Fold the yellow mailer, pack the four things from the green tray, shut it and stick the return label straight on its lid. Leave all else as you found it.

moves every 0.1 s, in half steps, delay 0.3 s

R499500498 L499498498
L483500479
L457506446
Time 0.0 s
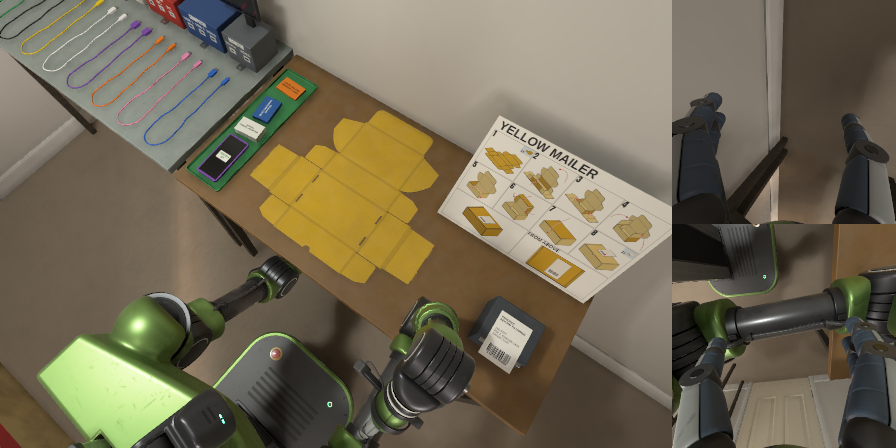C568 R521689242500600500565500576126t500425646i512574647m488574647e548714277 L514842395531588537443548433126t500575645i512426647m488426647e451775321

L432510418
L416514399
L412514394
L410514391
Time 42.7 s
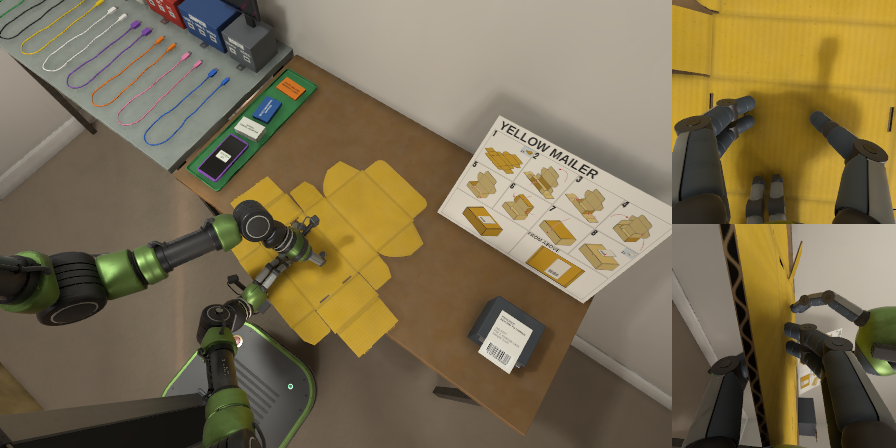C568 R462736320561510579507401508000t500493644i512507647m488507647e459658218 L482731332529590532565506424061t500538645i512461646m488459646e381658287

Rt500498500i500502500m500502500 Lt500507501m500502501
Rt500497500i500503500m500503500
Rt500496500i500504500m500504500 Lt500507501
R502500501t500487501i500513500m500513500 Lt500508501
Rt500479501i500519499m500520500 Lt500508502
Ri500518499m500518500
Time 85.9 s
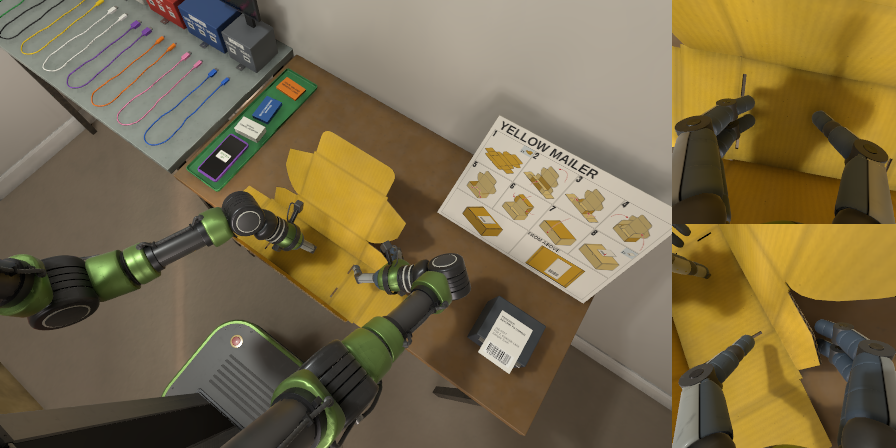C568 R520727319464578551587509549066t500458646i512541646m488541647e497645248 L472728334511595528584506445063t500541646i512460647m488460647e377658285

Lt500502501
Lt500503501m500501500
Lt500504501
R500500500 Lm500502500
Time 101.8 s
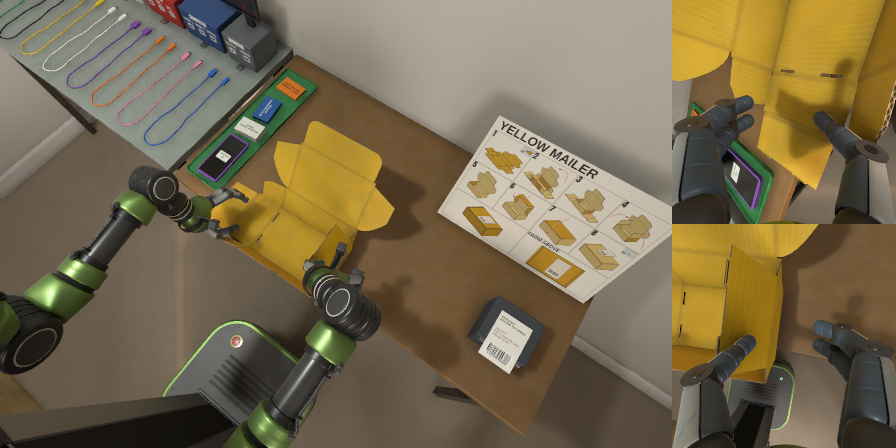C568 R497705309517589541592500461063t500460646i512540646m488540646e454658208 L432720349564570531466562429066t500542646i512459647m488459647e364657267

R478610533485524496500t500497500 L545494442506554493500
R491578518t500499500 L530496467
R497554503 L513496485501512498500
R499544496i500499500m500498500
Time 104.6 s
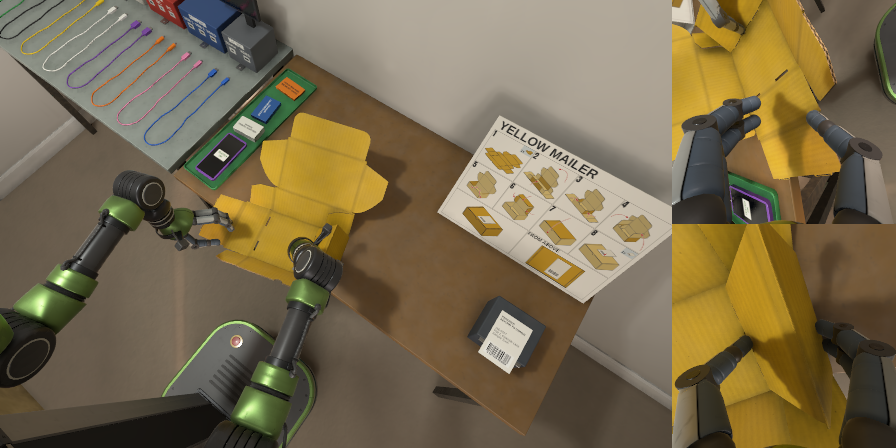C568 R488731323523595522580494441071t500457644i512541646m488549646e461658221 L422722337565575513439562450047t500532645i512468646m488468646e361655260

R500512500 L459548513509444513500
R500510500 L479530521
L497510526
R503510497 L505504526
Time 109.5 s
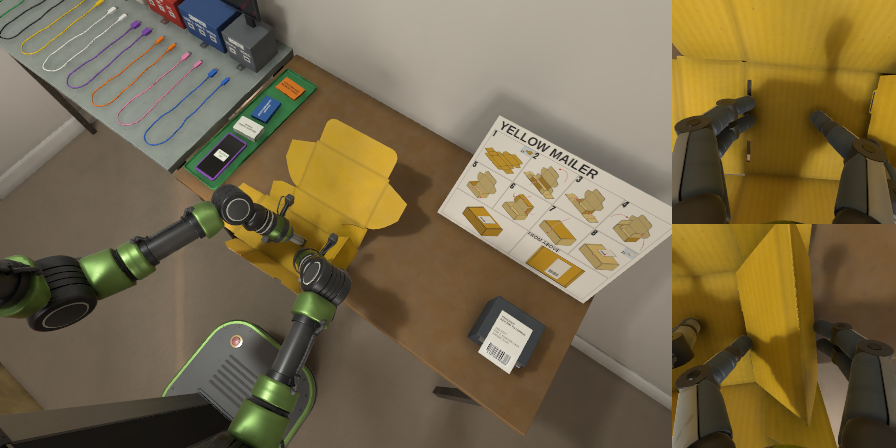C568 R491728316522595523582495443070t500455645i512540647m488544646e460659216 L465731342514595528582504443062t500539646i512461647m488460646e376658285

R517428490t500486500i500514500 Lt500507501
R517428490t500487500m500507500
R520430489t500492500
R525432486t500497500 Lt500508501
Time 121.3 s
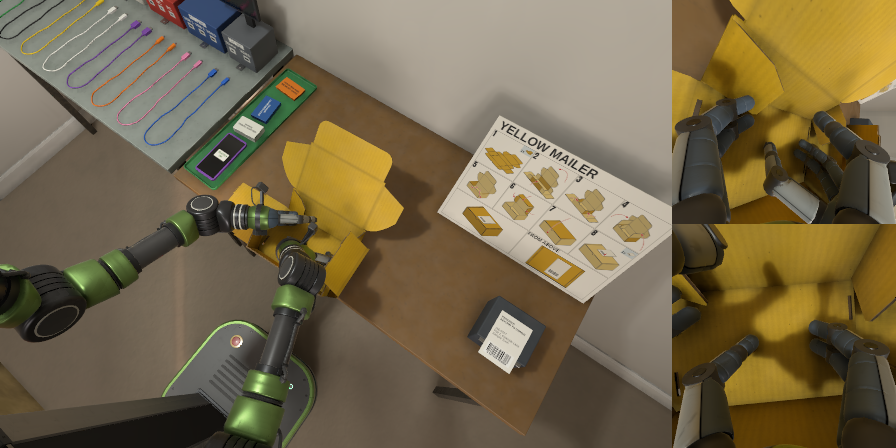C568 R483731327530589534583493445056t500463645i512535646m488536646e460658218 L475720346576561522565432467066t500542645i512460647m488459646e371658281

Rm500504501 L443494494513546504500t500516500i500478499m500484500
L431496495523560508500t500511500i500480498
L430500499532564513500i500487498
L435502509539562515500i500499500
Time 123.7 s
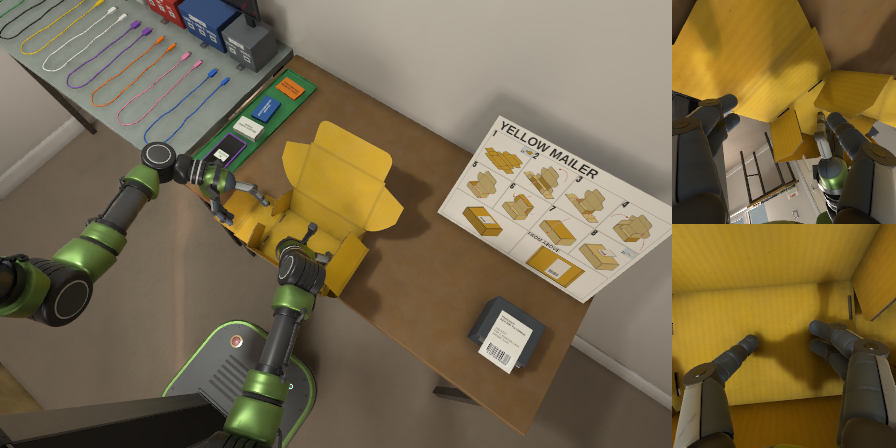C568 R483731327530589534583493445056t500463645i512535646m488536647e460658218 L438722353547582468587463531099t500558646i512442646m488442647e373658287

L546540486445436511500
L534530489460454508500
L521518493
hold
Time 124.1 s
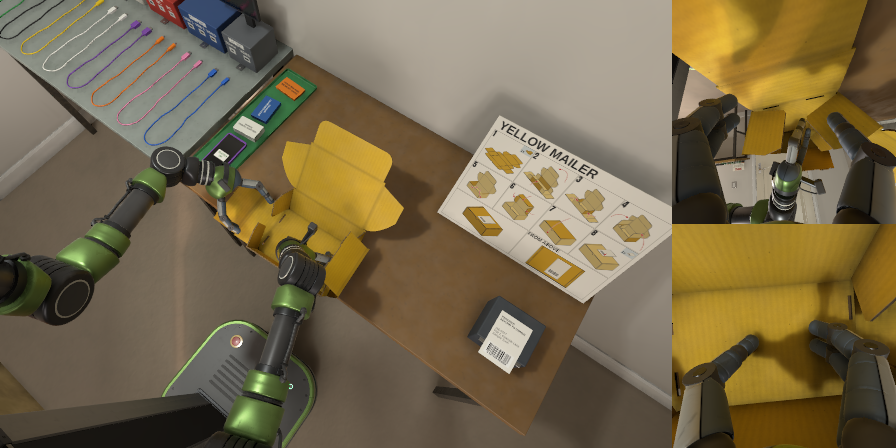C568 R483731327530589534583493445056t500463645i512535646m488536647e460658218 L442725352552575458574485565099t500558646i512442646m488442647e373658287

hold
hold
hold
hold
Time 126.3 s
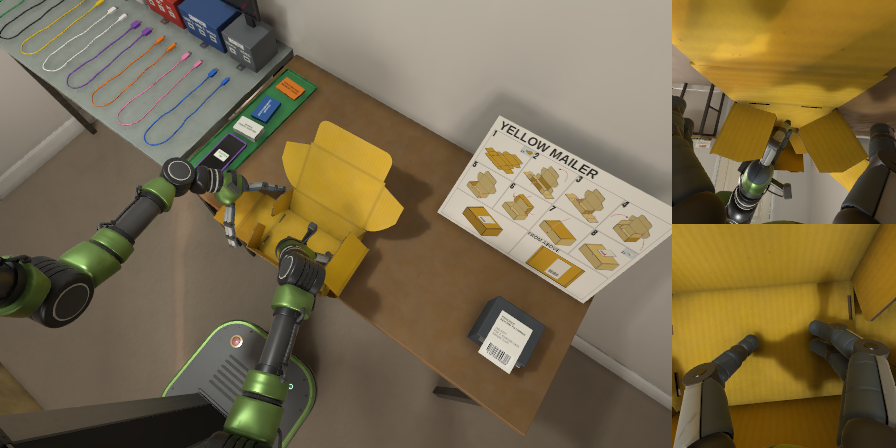C568 R483731327530589534583493445056t500463645i512535646m488536647e460658218 L447729350558570457560500580126t500600629i512398628m488399630e373658286

L535528485i500505503
L551532475t500498502i500501501m500502502
L554526472t500499500i500501500m500501500
L540516478m500500499
Rm500501500 Lm500499499
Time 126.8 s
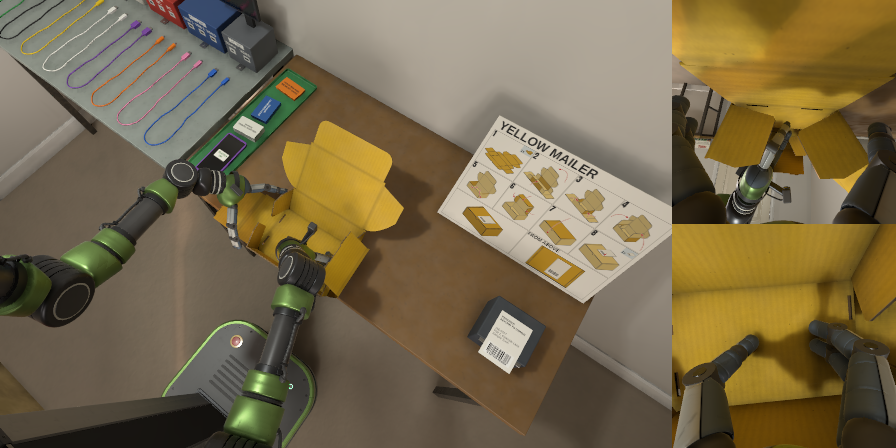C568 R483731327530589534583493445056t500463645i512535646m488536647e460658218 L450731349558570457560500580126t500597631i512403632m488404633e374658287

Rm500501500 Lt500502499
Rt500490501m500500501 L503502497
Rm500499500 L503502497
Rt500489502
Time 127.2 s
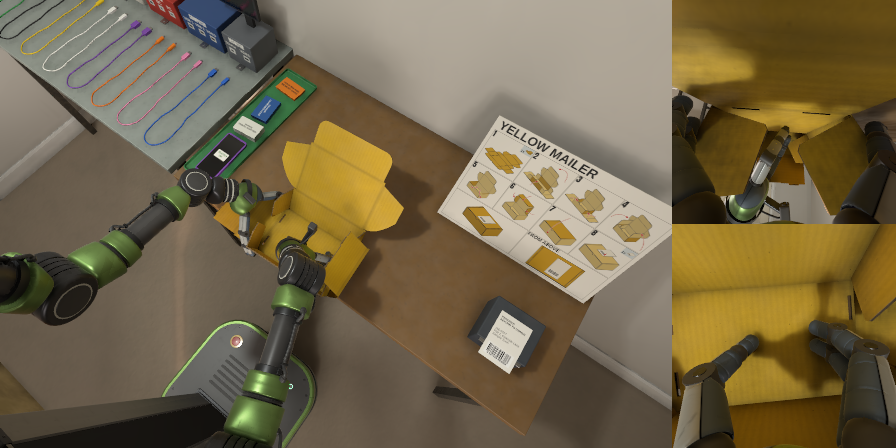C568 R483731327530589534583493445056t500463645i512535646m488536647e460658218 L455734346558570457560500580126t500595632i512405633m488406633e374658288

Lt500495503i500505503
L500494500
L498486499t500495504
L496478499m500503502
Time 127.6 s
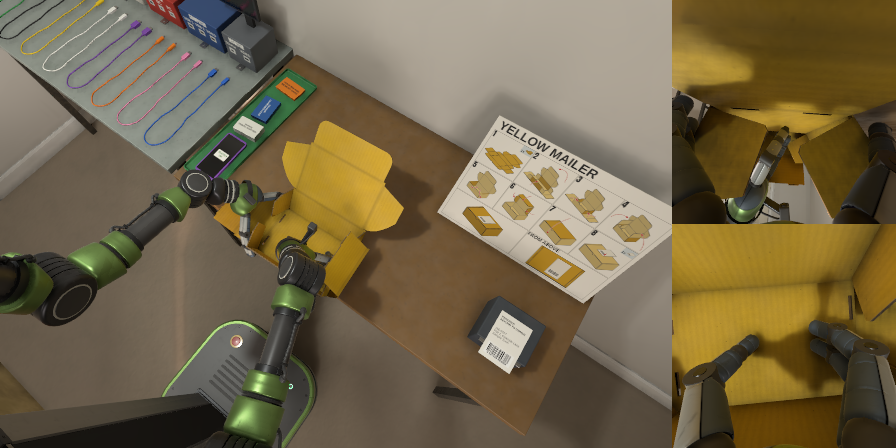C568 R482731327530589534583493445055t500464646i512535646m488537646e460658218 L456734345558569457559500581126t500597631i512406634m488404633e374658288

L497472497t500490506i500507504m500509506
L499466498t500483508i500513506m500514508
Rm500498501 L499464498t500487507i500510505m500511506
Lt500491505i500507504m500508504
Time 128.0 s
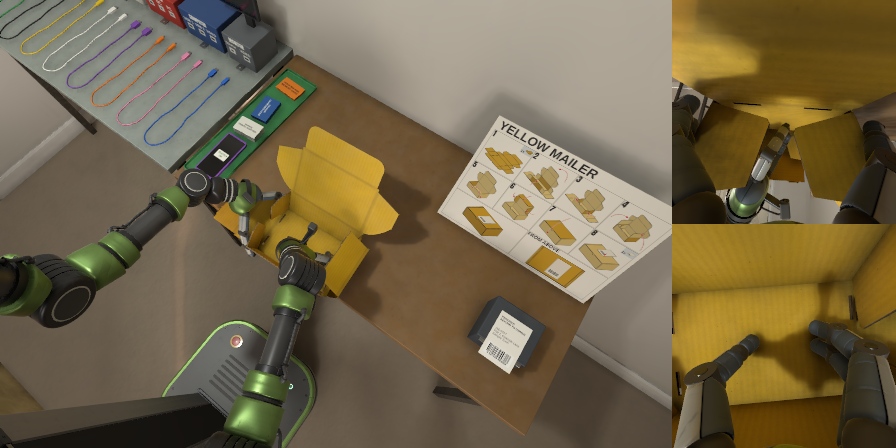C568 R482731327530589534583494445055t500464646i512535646m488537646e460658218 L455732345558569457559500581126t500593634i512410636m488405633e374658287

Rt500489501 L501488498t500499501i500501502m500502501
Rm500498500 Lt500501500i500498500
Lt500503499m500498499
L501498498t500503499i500496499
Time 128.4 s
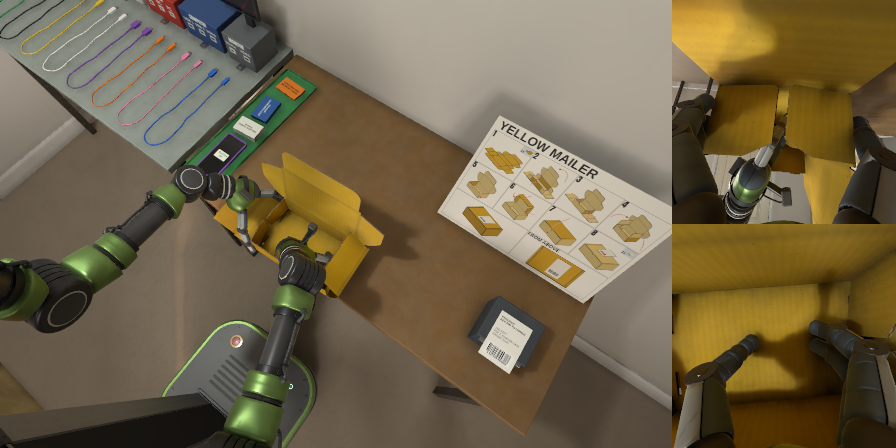C568 R482731327530589534583493445056t500463646i512535646m488536647e460658218 L455727345558569457559500580126t500582640i512421642m488416639e373658285

Rt500489500 Li500498499m500499500
Li500499499
Rm500498500 Li500499499
R497518497 Li500499500
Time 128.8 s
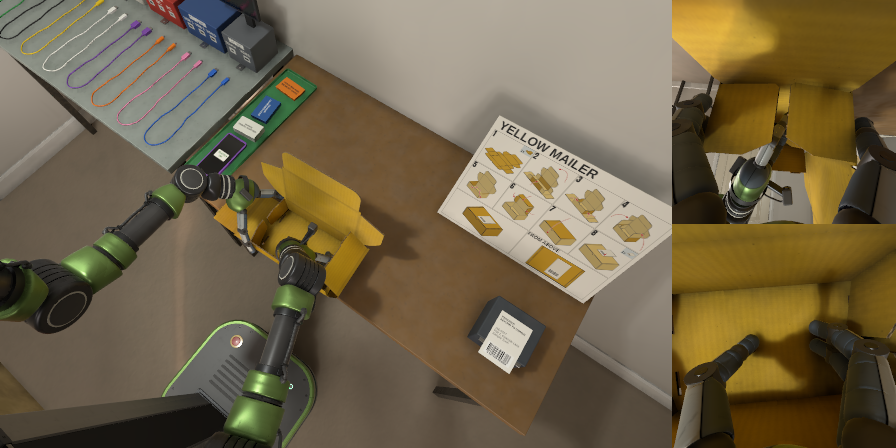C568 R482731327530589534583494445056t500463646i512535646m488536647e460658218 L455727345558569457560500580126t500586639i512417641m488414638e373658284

R497502497
R499486496491500493500t500490501 L501500502t500501499m500499499
R507478490477502479500 Lt500503498i500498499m500497498
R517474484461502462500m500501500 Lt500504497i500497497m500496497
R524472480450504450500t500503500 Lt500504497i500496496m500496497
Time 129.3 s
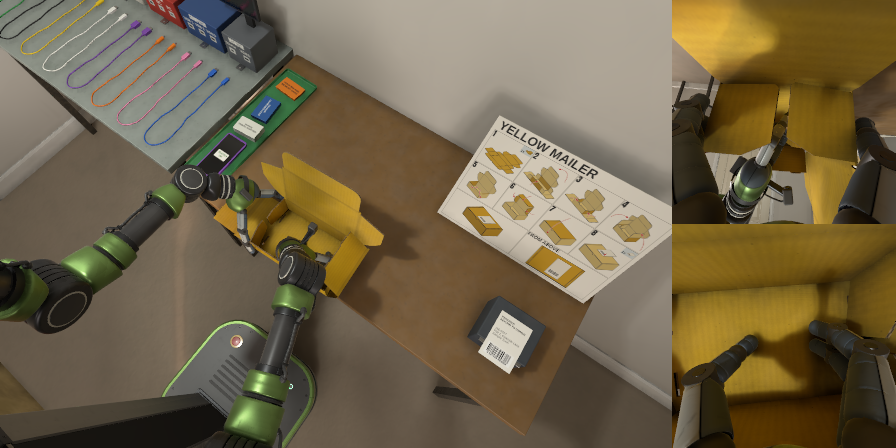C568 R483731327530590533583492445059t500459646i512535646m488535646e460659218 L455727345558569457560500580126t500587638i512416641m488413638e372659284

R532476476448506448500t500508499
R537482473463506462500t500510499
R539488474479504478500 Li500499500
R529494477t500503500
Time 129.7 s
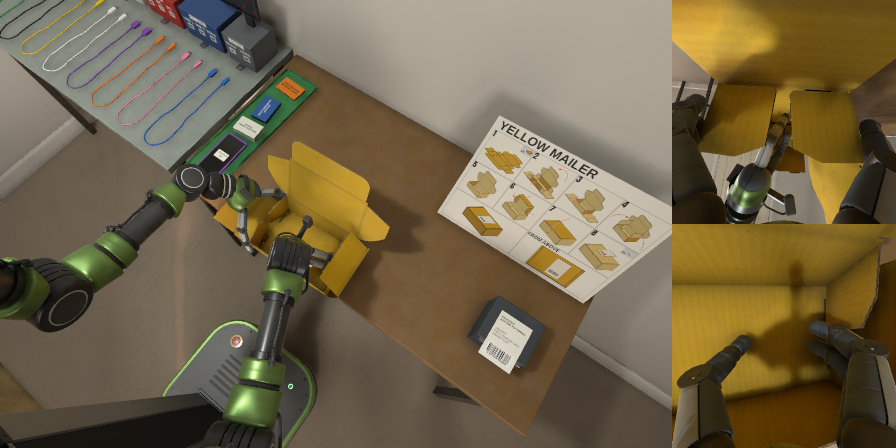C568 R486727324550586512577462449061t500457646i512535646m488535646e461658224 L455727345558569457560500580126t500592635i512413638m488408635e373658284

R512498489
R478500510
R454490531499500502500
R448452545499498510500
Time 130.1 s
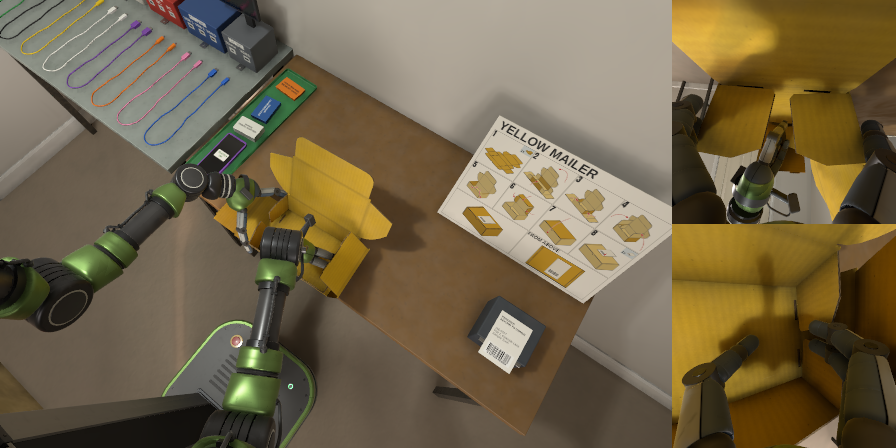C568 R491725320558581503572450452055t500463645i512535646m488535646e461658225 L455727345558569457560500580126t500592634i512412638m488407634e373658284

R459410549501494519500
R478378540503486528500
R497366524501480534500
R518374501502474538500
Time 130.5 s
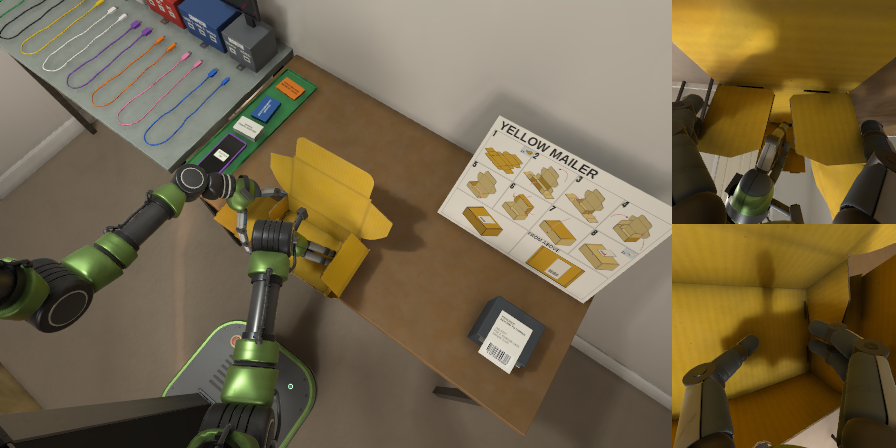C568 R484720326555584504575453453055t500463645i512535646m488535646e461657230 L455727345558569457560500580126t500592634i512412638m488407634e373658284

R539392480506470539500
R566418456513466543500
R589442436524466546500
R606470420539470546500
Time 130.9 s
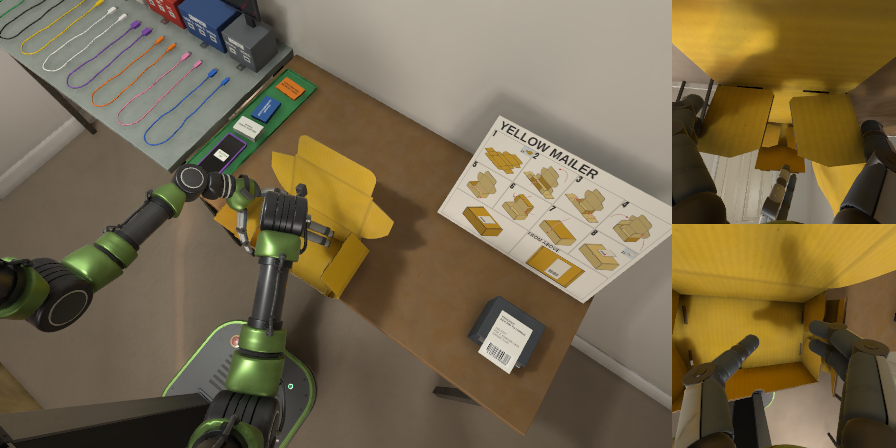C568 R485701329537592511587469462055t500463645i512535646m488535646e463657232 L455727345558569457560500580126t500592634i512412638m488407634e373658284

R613498409554478544500
R609526410567490536500
R595552415572500525500
R571576425568508511500
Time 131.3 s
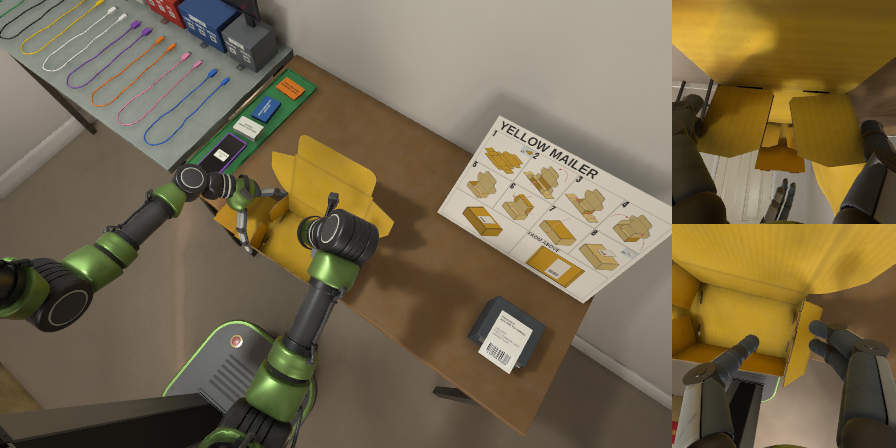C568 R498694320513595528597494475055t500463645i512535646m488535646e466658228 L455727345558569457560500580126t500592634i512412638m488407634e373658284

R547586438556512501500
R524568459535510495500
R508540477
hold
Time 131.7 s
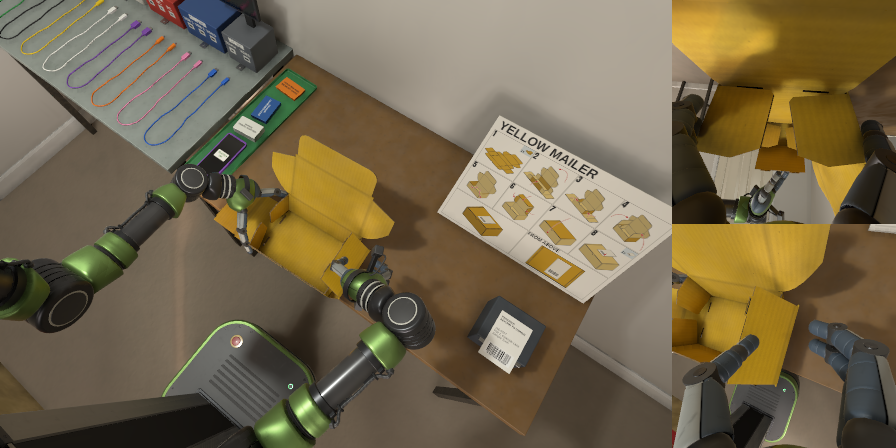C568 R512702308500579561596517479055t500463645i512535646m488535646e462658218 L455727345558569457560500580126t500592634i512412638m488407634e373658284

hold
hold
R499500498500500500500
hold
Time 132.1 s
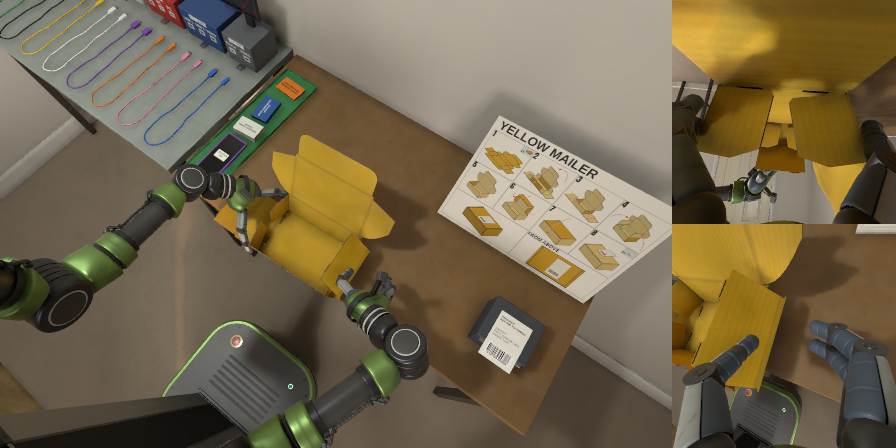C568 R514709304504572569596517477055t500463645i512535646m488535646e457658214 L455727345558569457560500580126t500592634i512412638m488407634e373658284

hold
hold
L499498498
R499498498 L497498495
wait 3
R498498499
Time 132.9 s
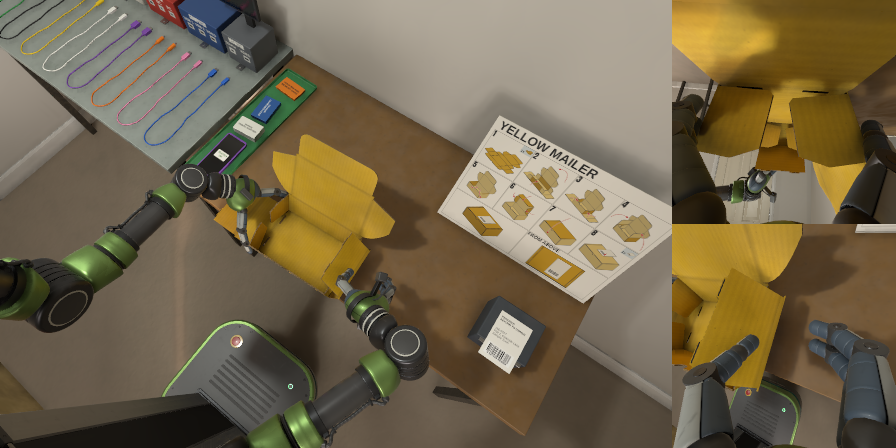C568 R514709304504572569596517477055t500463645i512535646m488535646e457658214 L455727345558569457560500580126t500592634i512412638m488407634e372658284

hold
Lt500501499i500502501m500502502
Lt500504498i500506505m500505505
hold
Lt500502499i500503503m500505505
Li500499500m500506505
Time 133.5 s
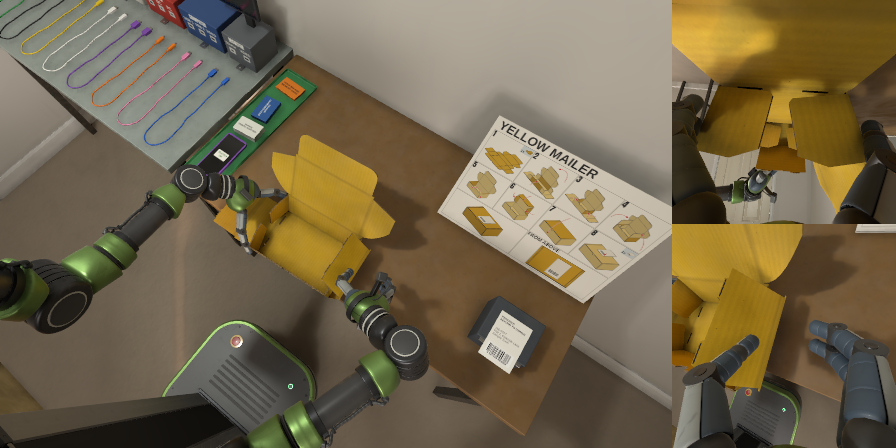C568 R514709304504572569596517477055t500463645i512535646m488535646e457658214 L455727345558569457560500580126t500593634i512413638m488408635e372658284

hold
Lm500504503
Li500499500m500499500
Lm500495497
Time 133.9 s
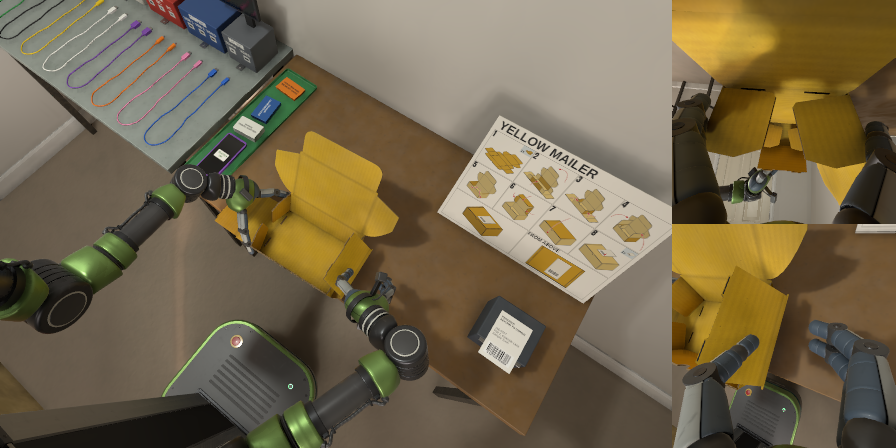C568 R514709304504572569596517477055t500463645i512535646m488535646e457658214 L455727345558569457560500580126t500596632i512416642m488412640e372658284

Lm500494496
Lm500497497
Lm500499499
Lm500501500
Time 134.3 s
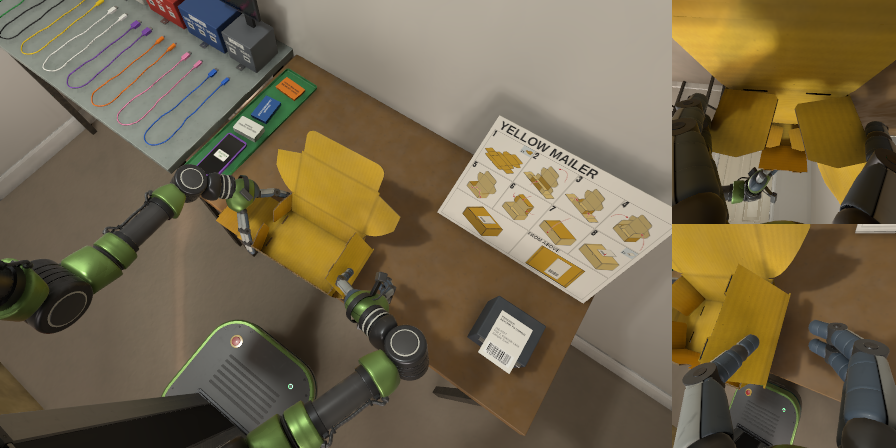C568 R514709304504572569596517477055t500463645i512535646m488535646e457658214 L455727345558569457560500580126t500596632i512414641m488411639e372658284

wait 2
R498470499
R491440504
R471416523493502494500
R446412543485504487500
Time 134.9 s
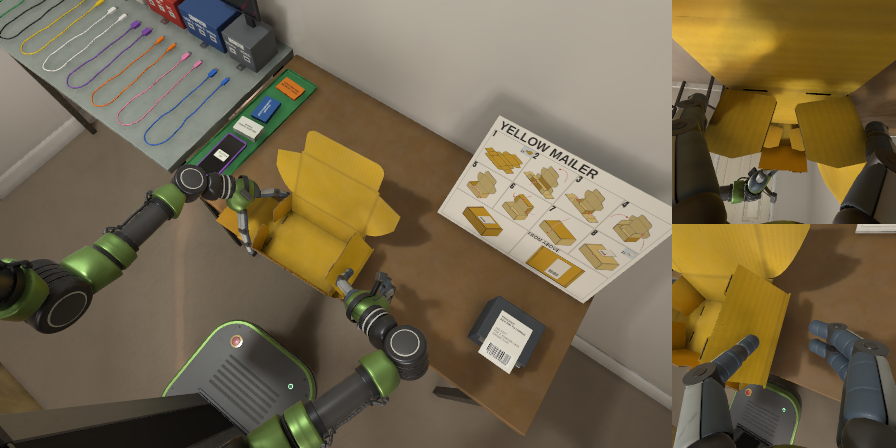C568 R514709304504572569596517477055t500463645i512535646m488535646e457658214 L455727345558569457560500580126t500596632i512415641m488410638e372658284

R424420562477508485500
R412434569472510488500
R405460571471514492500
R403486570470516496500
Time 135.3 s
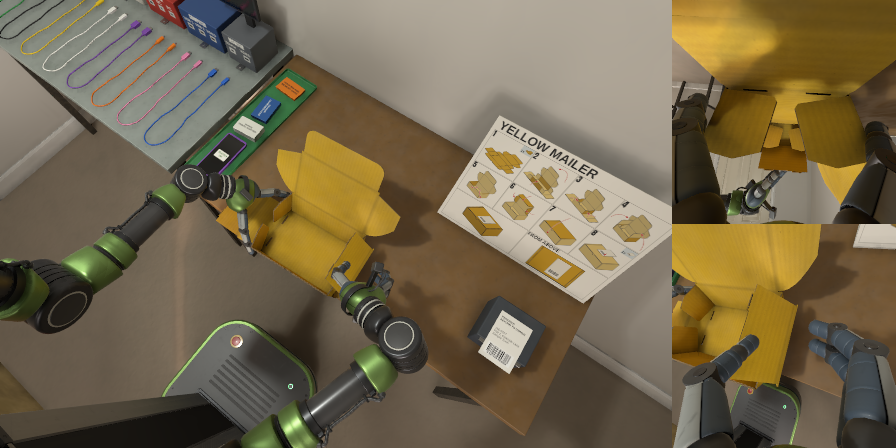C568 R509697308507575565596512475055t500463645i512535646m488535646e455658212 L455727345558569457560500580126t500596632i512415641m488410638e372658284

R403520564471518500500
R406546559475518501500
R418576547479518500500
R431598537482518499500
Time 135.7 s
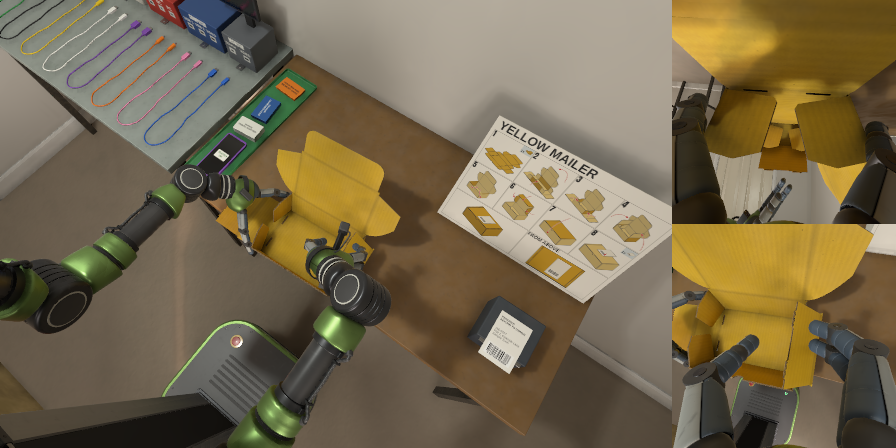C568 R497691318515584553595504468055t500463645i512535646m488535646e457658212 L455727345558569457560500580126t500596632i512415641m488410638e372658284

R456616523487518496500
R478628510491518493500
R505632497496518491500
R522626488501518490500
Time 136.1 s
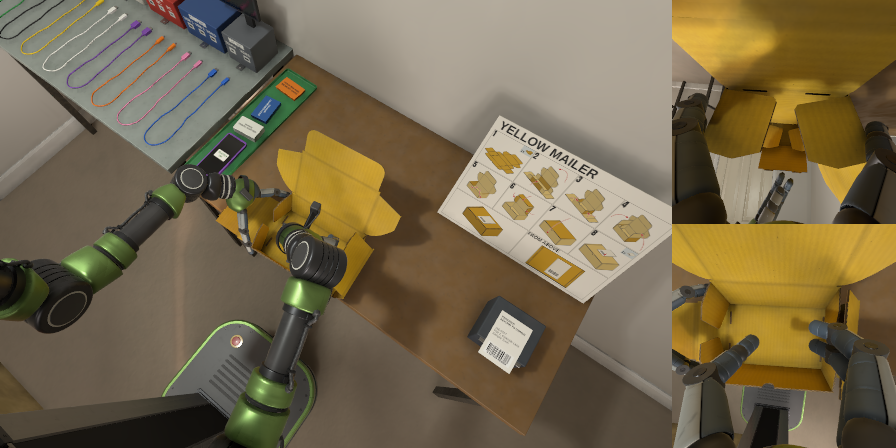C568 R483704327520590538590498457055t500463645i512535646m488535646e460658217 L455727345558569457560500580126t500596632i512415641m488410638e372658284

R525600486503512490500
R516572488502508494500
R506550493
R501538496
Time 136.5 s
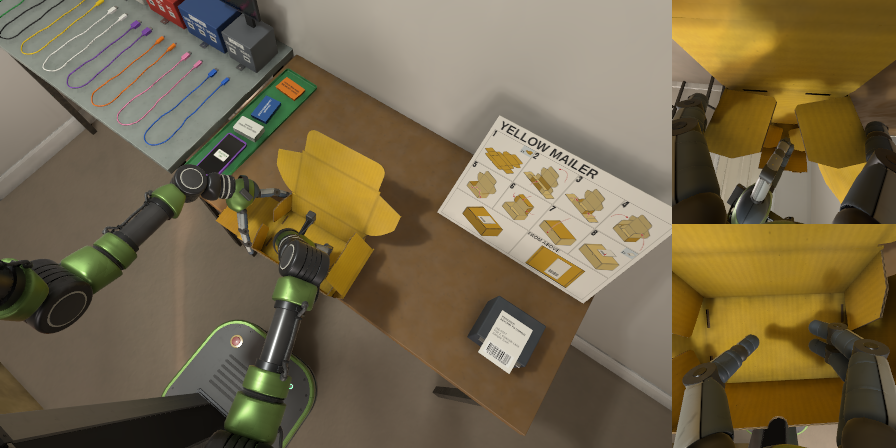C568 R483724328528590533585493448055t500463645i512535646m488535646e460658217 L455727345558569457560500580126t500596632i512415641m488410638e372658284

R501526498
hold
Rt500498501 Lt500499501
Rt500497501
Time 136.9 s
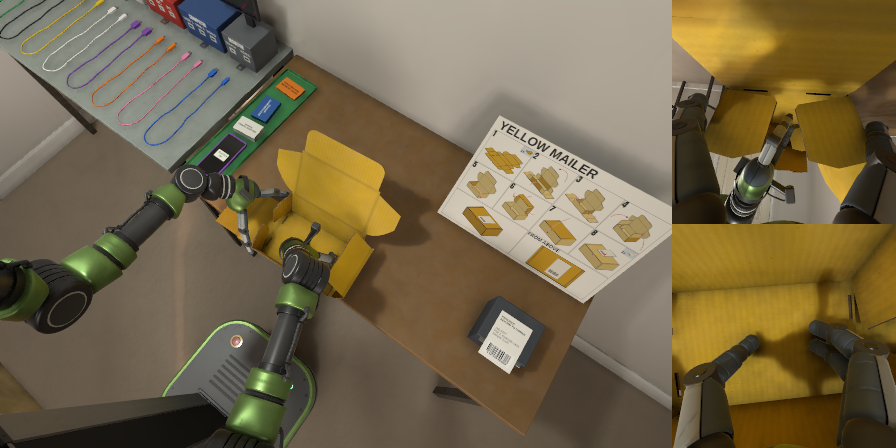C568 R484731327530589533584492446054t500464645i512535646m488535646e460658218 L455727345558569457560500580126t500596632i512415641m488410638e372658284

hold
Rt500496502m500500501 Lt500498502
hold
L505500497
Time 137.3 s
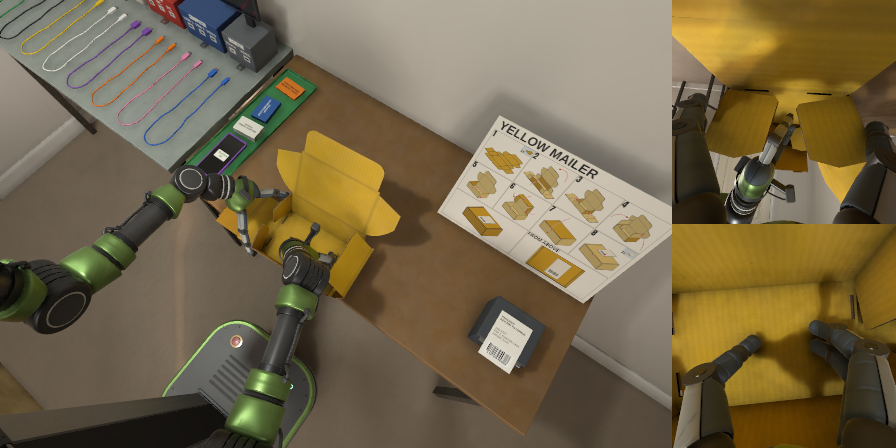C568 R484731327530589534584493446053t500465645i512535646m488536646e460658218 L455727345558569457560500580126t500596632i512415641m488410638e372658284

Rt500495502 L508500494t500498501
Rm500500501 L511500491502502499500
L512500489
Rt500494501 L512500489t500498501
Rt500493501 L512500489502504499500
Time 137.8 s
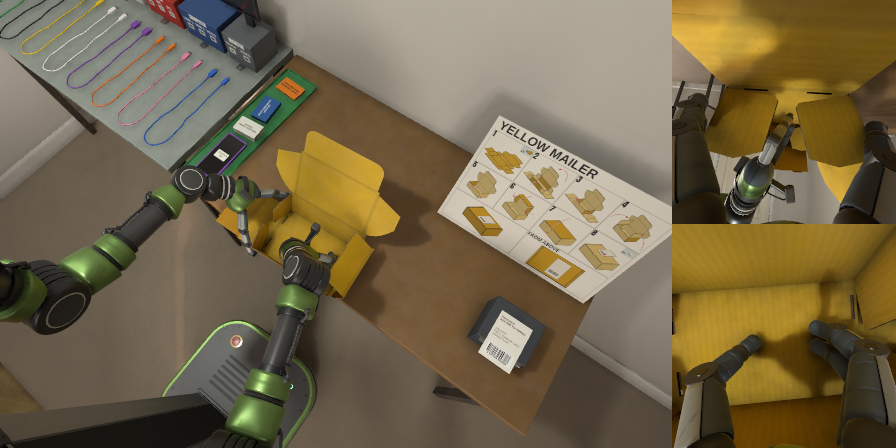C568 R484731327529589534584493446053t500465645i512535646m488536646e460658218 L455727344558569457560500580126t500596633i512415641m488410638e372658284

hold
hold
Rt500493502 Lm500501501
Rt500492502 Lm500503503
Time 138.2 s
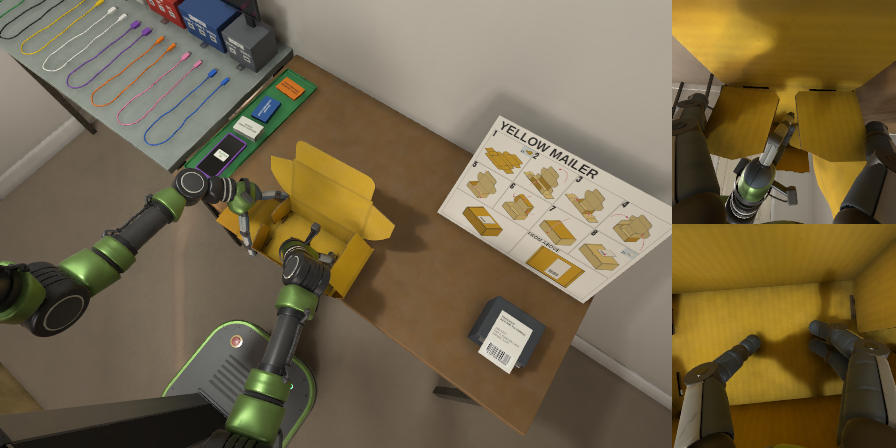C568 R484731327530589534584493446053t500465645i512535646m488535647e460658218 L456727343558570458560498580126t500596632i512415641m488409638e372658283

Lm500504504
hold
Rt500491501
Rt500490501 Lm500496497
Lm500494495
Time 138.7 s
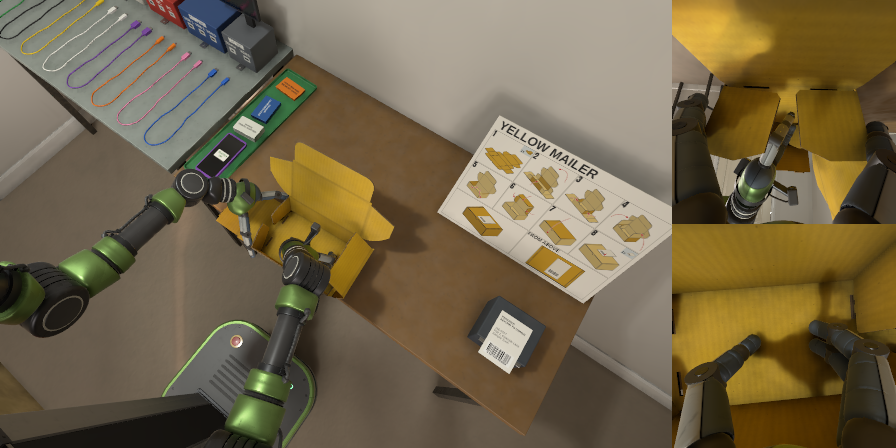C568 R484731327530589534584493446053t500465646i512535646m488536647e460658218 L456727343559569458560498580126t500596632i512415641m488408638e372658283

Rt500490501
Rt500490501 Lm500494495
Rt500490501 Lm500495496
Rt500489501 Lm500496497
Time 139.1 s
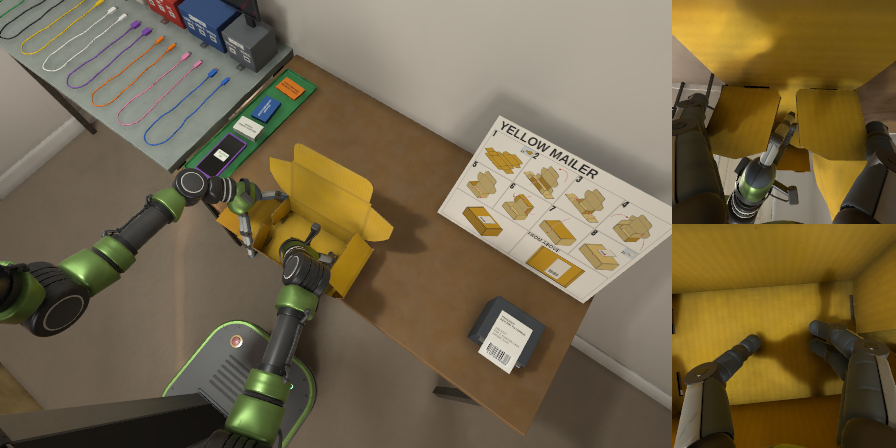C568 R484731327530589534584493446054t500465645i512535646m488535647e460658218 L456727343558569458560498580126t500596632i512415641m488406636e372658283

Lm500497497
Rm500502500
hold
Rt500489501m500502501
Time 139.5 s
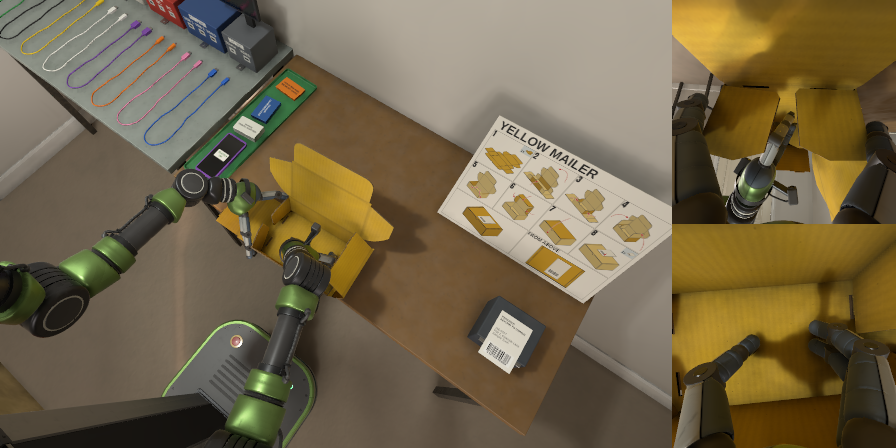C568 R485731327530589534584493446054t500464645i512535646m488535647e460658218 L456727343559569458560498580126t500596632i512415641m488401633e372658283

Rm500502501
Rm500503501
Rt500488501
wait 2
L507498496493500496500
Rm500504501 L510494493486498492500
L513492491479494488500
Rt500487501 L515490492477494487500
